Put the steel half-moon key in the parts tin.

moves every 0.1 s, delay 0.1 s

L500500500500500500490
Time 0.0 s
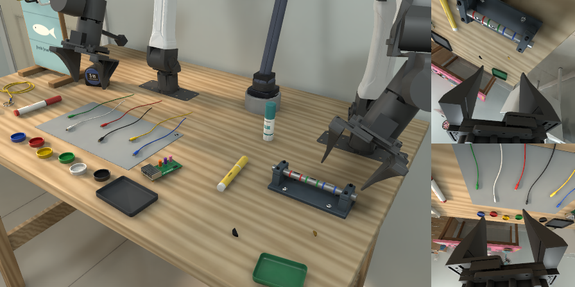C531 R421592479477589461596514475075 L553596388447583482579540453075

L502502503499508496500
L505504508497520489485
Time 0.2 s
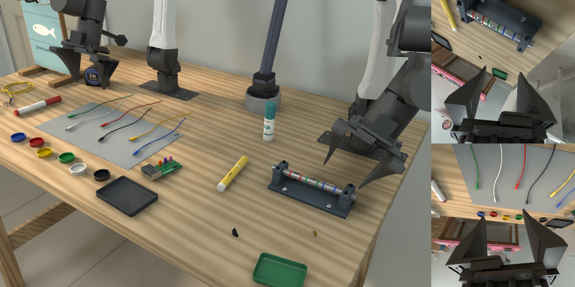C531 R421592479477589461596514475075 L553596388447583482578540452065

L506506512494534482500
L506508515491547478486
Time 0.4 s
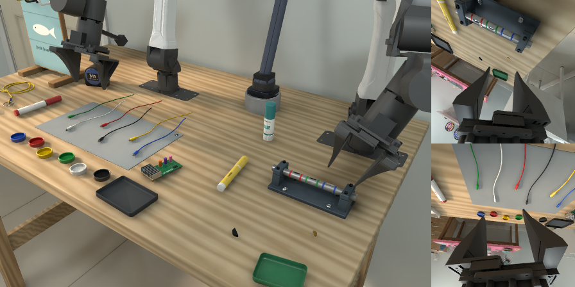C531 R421592479477589461596514475075 L554596388448584484576537447050

L507512517489556476500
L512517521490561474486
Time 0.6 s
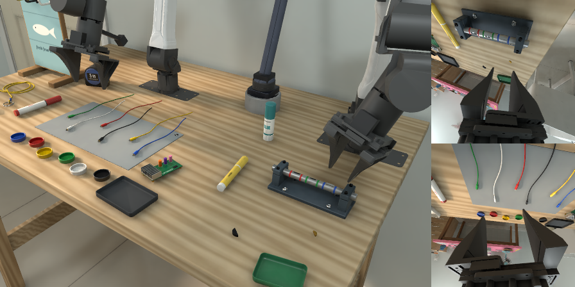C531 R421592479477589461596514475075 L553597390453588490566528431036

L514517521488563474500
L514513516486563474487
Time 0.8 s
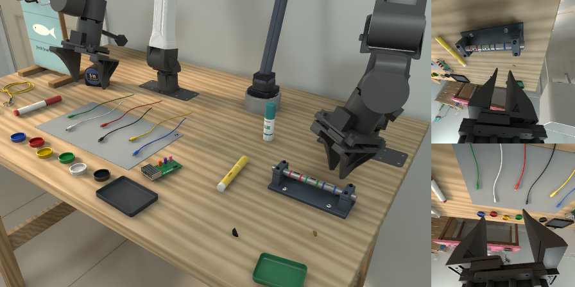C531 R421592479477589461596514475075 L553599394460592497547517414022

L510512509483563476500
L507513504481563477500
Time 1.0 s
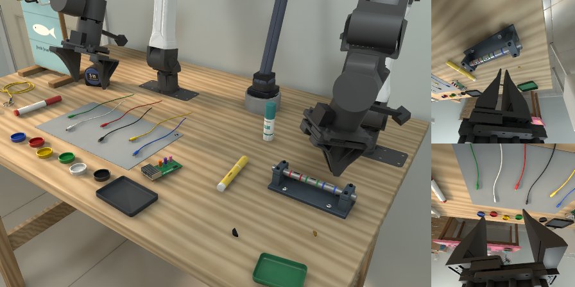C531 R421592479477589461596514475075 L552601395469595500522507403008

L504513502482560480500
L503511501483556482500
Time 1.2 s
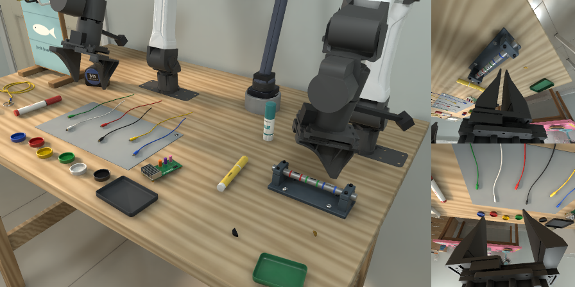C531 R421592479477589461596514475075 L552604397479598501494499400008

L501508498486546487500
L501506496489535490500
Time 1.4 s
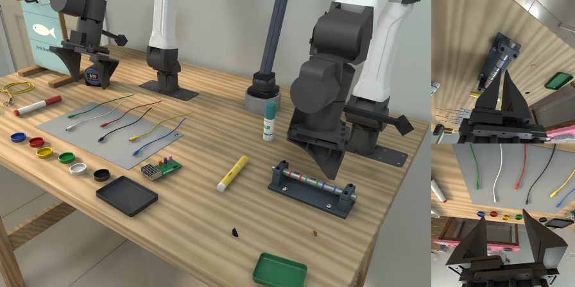C531 R421592479477589461596514475075 L553606399487599500468496405008

L500503494491524494500
L500501493
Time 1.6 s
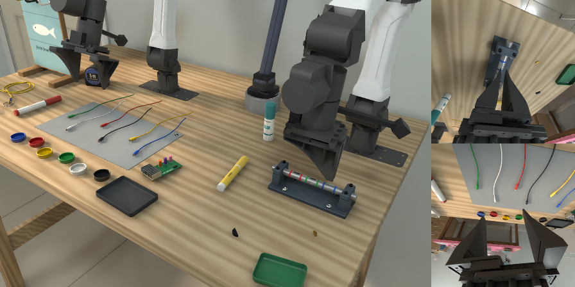C531 R421592479477589461596514475075 L553607400492600499451495413008

hold
hold
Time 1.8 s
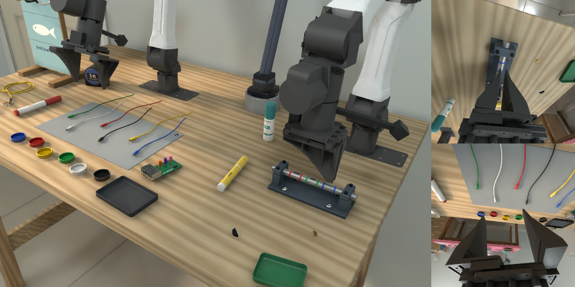C531 R421592479477589461596514475075 L553607399493600498447494415008

hold
hold
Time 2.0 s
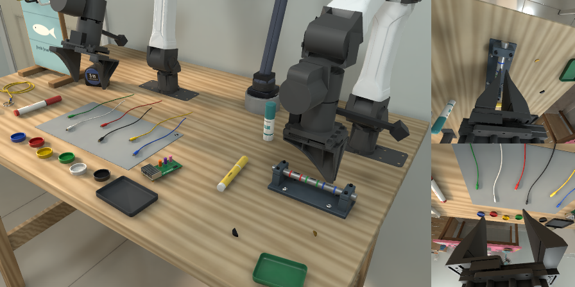C531 R421592479477589461596514475075 L553607399493600497446494416008

L500500498497503500500
L501507504501502497500
L503515510505502495500
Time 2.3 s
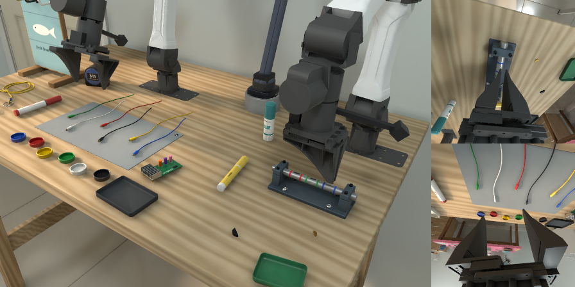C531 R421592479477589461596514475075 L553607399493600497446494416008

L504518511507502494500
L505520511508501493500
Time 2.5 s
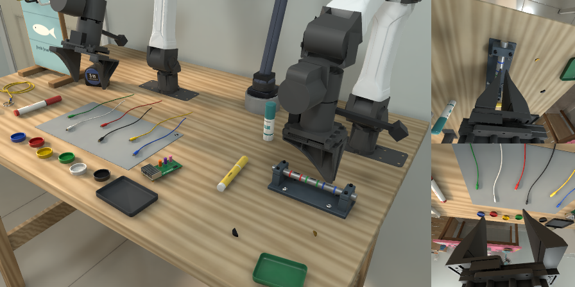C531 R421592479477589461596514475075 L553608399494600498445495416008

L506518509
L505513508505501495500
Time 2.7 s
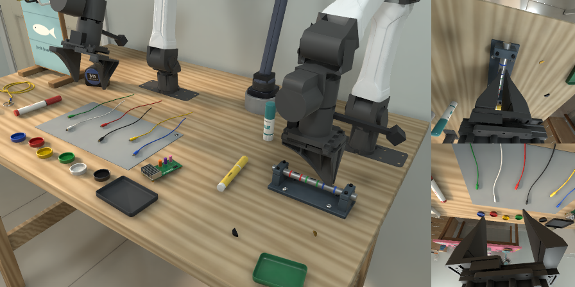C531 R421592479477589461596514475075 L553611400497600502445500416008

L504510507
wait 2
L502504503502500499500
L500499500500500500497
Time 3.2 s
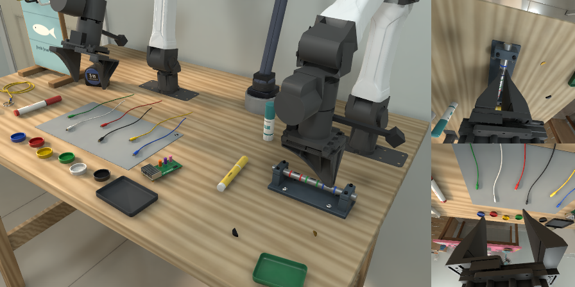C531 R421592479477589461596514475075 L553611400497600502445500416008

L500498499499500501500
hold
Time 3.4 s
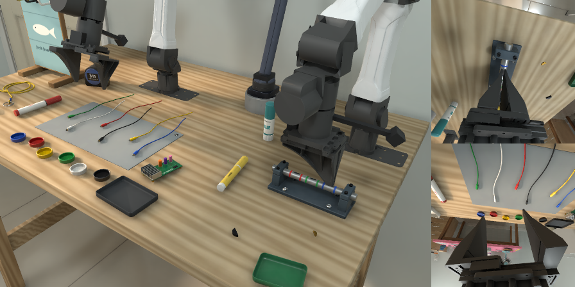C531 R421592479477589461596514475075 L553611401497600502445500416003

hold
L499499498499501501497
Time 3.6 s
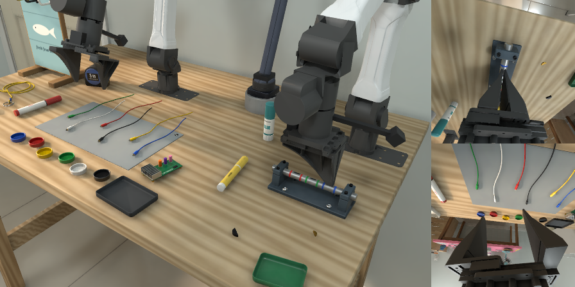C531 R421592479477589461596514475075 L554611400497600502446500416003

hold
hold
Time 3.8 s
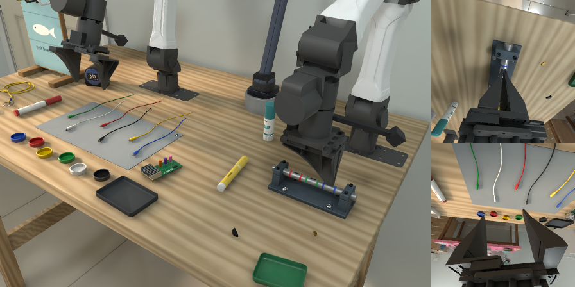C531 R421592479477589461596514475075 L554611400497600502446500416003

L500491499499501500506
L500484497498501500500
L493480484494501502500
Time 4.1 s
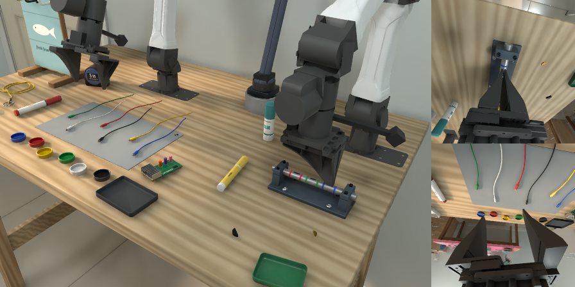C531 R421592479477589461596514475075 L554611400497600502446500416003

L483475467489501506500
L471471448483501509500
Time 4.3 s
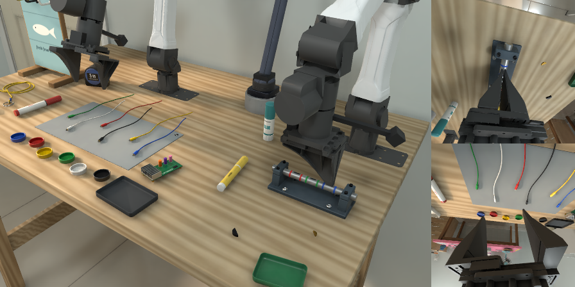C531 R421592479477589461596514475075 L554610401498600502446501416003

L459469430477501513500
L455476421475500514500
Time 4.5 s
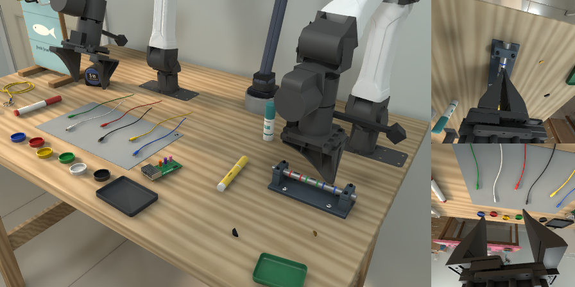C531 R421592479477589461596514475075 L552607398495600499446497416003

L457486423476500513500
L458492422476500513500
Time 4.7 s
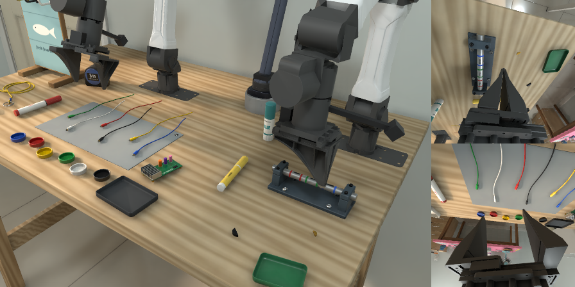C531 R421592479477589461596514475075 L545603388488599489446484417003

L457493420475500514500
L456495418474500514500
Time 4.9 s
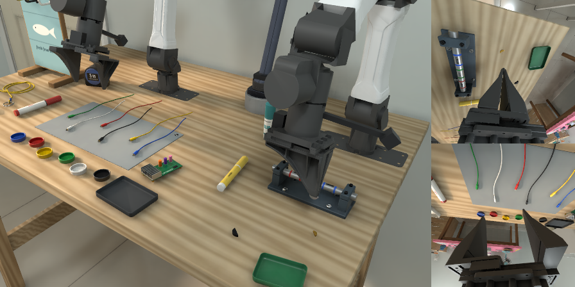C531 R421592479477589461596514475075 L540603380483597481448475419003

L457499421475500513500
L464512433479500510500
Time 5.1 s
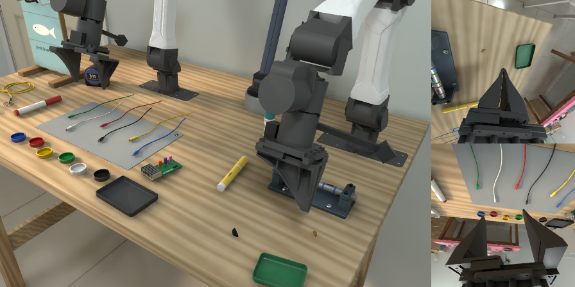C531 R421592479477589461596514475075 L535604371478594473450465421003

L474524448
L485528464
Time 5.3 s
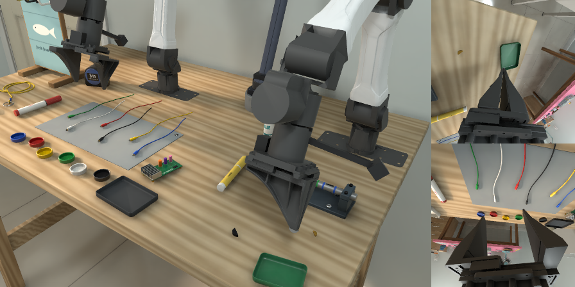C531 R421592479477589461596514475075 L529606363473590465451456424003

L494527476492500502500
L500521485
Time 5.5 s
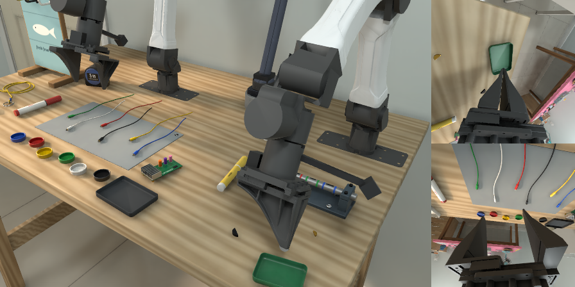C531 R421592479477589461596514475075 L526609357470587461453451427003

hold
hold
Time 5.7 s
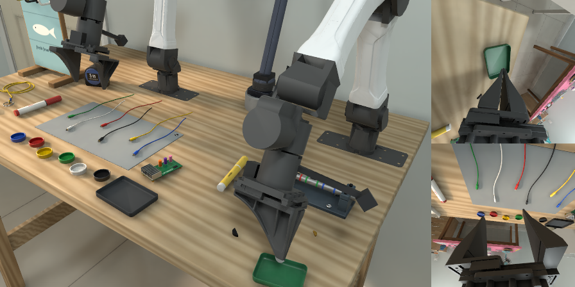C531 R421592479477589461596514475075 L525613355469586459453449428003

hold
L503515499501500497500
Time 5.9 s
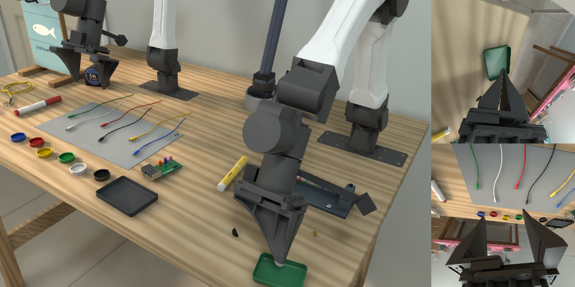C531 R421592479477589461596514475075 L524613355468585458454447429003

L503522504505500496500
L503526506506500495500
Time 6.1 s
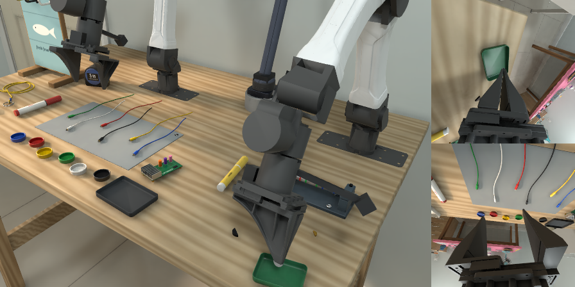C531 R421592479477589461596514475075 L524613354468585458454447429003

L504526506506500495500
L503520505
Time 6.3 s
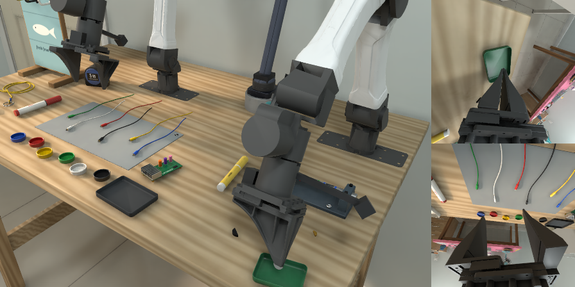C531 R421592479477589461596514475075 L525615355469586459453449428003

hold
hold
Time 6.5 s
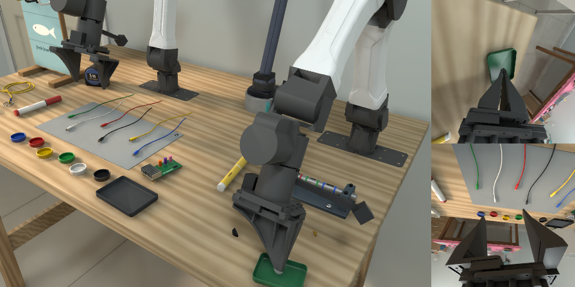C531 R421592479477589461596514475075 L525617355470587461452451427003

hold
L503510503503500498510
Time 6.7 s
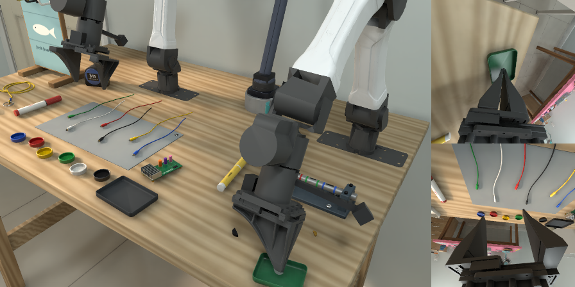C531 R421592479477589461596514475075 L525618356470587461452451427003

L503510503503500498508
hold
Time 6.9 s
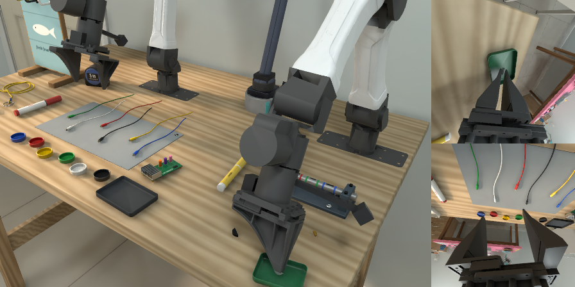C531 R421592479477589461596514475075 L525618356470587461452451427013

hold
L503504504502500498500
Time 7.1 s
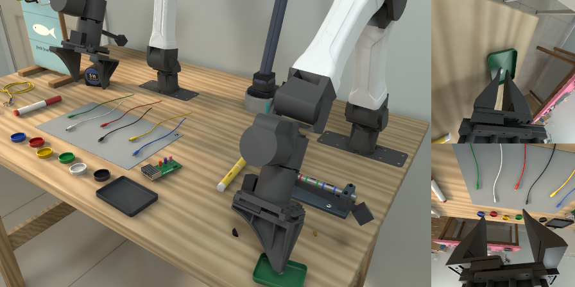C531 R421592479477589461596514475075 L525618356470587461452451427011

L504494506
L505483507501499498500
L506471508
